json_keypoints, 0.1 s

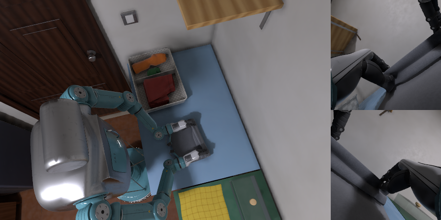R 565 -109 853, 84 1 -54, 54 0 84, 0, tips 17 36 125, 23 52 126, 4 49 126. L 562 74 851, 84 0 -55, -55 -1 -84, 5, tips 16 -31 125, 22 -52 126, 9 -50 127. Base. Camera 363 -256 2044, 5 37 -93, 95 -32 -7
{"right": {"points": [464.3, -110.4, 918.1, 559.7, -109.3, 844.5, 570.5, -109.3, 861.3], "thumb": [16.7, 36.2, 124.7], "index": [23.2, 51.6, 126.1], "middle": [3.7, 48.7, 126.1]}, "left": {"points": [461.7, 73.4, 916.3, 555.4, 73.7, 840.4, 568.9, 73.8, 861.2], "thumb": [15.9, -31.2, 124.8], "index": [22.4, -51.5, 126.0], "middle": [8.7, -50.3, 127.4]}, "base": [0.0, 0.0, 0.000]}

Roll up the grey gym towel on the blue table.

{"right": {"points": [463.2, -111.4, 918.1, 558.6, -110.4, 844.6, 569.5, -110.4, 861.4], "thumb": [18.4, 63.9, 113.0], "index": [18.4, 30.6, 116.4], "middle": [5.2, 38.5, 120.8]}, "left": {"points": [460.6, 74.3, 916.2, 555.6, 74.7, 842.2, 566.8, 74.9, 859.3], "thumb": [18.2, -60.8, 113.4], "index": [19.5, -32.9, 117.2], "middle": [4.7, -37.3, 120.2]}, "base": [0.1, 0.0, 0.000]}
